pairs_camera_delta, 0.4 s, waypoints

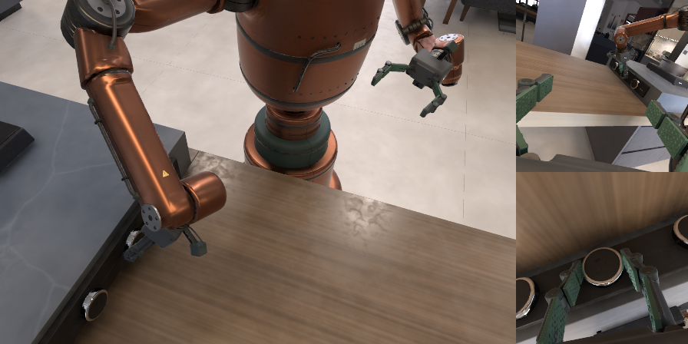R -263 155 844, -60 43 67, -35 62 -70, 62. L 357 -190 970, -70 59 -41, -71 -60 35, 138. Camera 815, 0 -65 -76

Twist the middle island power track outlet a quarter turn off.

R: position x=-2 y=+2 z=-2 rotation rx=+18.9 ry=+5.0 rz=-4.2 grip=-10 | L: position x=+0 y=+0 z=+0
